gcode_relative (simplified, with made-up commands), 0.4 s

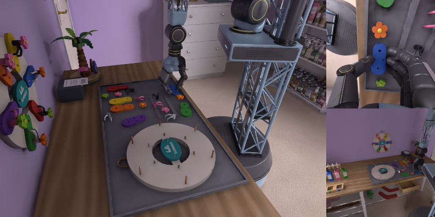R 419 170 38, 0 0 -100, 91 42 0, 32, tips 0 -29 176, 30 27 178, 0 27 178, -30 27 178. Camera 417 1153 579, 5 -82 -57, -100 -6 1

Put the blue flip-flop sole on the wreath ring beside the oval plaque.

G91 G1 X0.0 Y0.0 Z0.0 A0.0 B0.0 C0.0 S18.6
M100 (thumb) 0.0 6.7 -0.1
M100 (index) 0.0 -6.7 0.0
M100 (middle) 0.0 -7.4 0.1
M100 (ring) 0.0 -6.0 0.1
